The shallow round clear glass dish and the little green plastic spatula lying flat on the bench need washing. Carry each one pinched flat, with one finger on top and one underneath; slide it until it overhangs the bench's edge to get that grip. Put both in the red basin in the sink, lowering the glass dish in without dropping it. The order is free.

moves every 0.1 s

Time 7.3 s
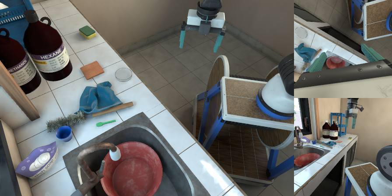C552 R549613401500600500598500482110

R500500500500500500493
R496503502500504500500
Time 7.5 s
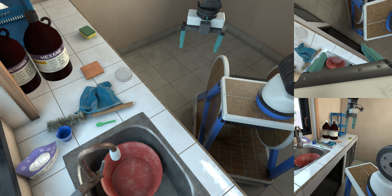C552 R549613401500600500598500481110

R489509506500511500477
R479516512500520500500
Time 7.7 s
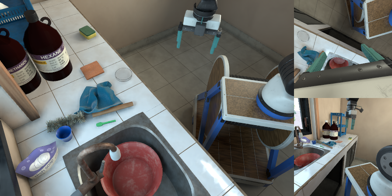C552 R546615403500600500595500470099

R470523516500529500460
R463529519500535500500
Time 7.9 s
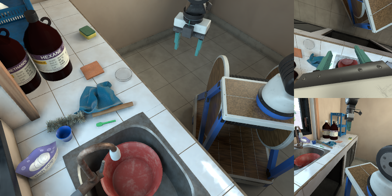C552 R538621407500600500585500448070

R460531522500538500484
R459531523500540500500
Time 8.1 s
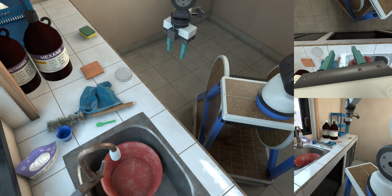C552 R529628412501600500566499425054

R458531522500540501487
R458531522501540501500
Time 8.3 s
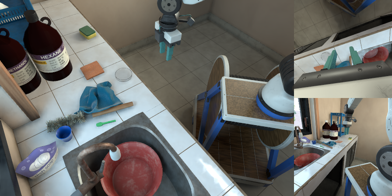C552 R520635417500600500540499408041

R458531522501540500490
R457531522500539500500
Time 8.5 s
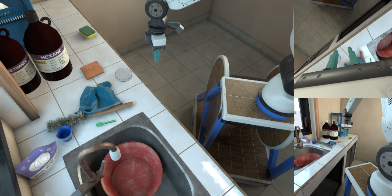C552 R510642422501600500510500400031

R457530523500539501493
R456529522501539501500
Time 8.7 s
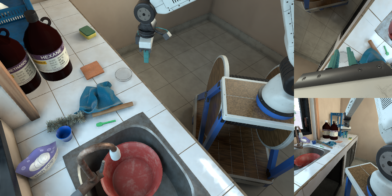C552 R501649427501600500480500402024

R456529522501538501490
R456529522500538501500
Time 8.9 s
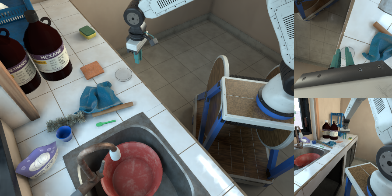C552 R491656432501600500453500412014

R457529522500538501500
R463531518500532500500
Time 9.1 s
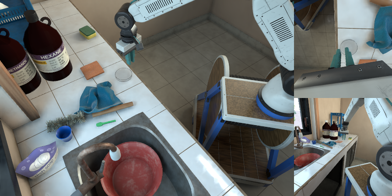C552 R484660435500600500434500425014

R471535514500524500500
R482532509500515501500
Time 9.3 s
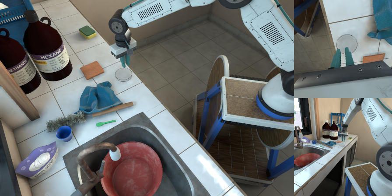C552 R476670439501600499419501441014

R492525504501507501500
R498514501
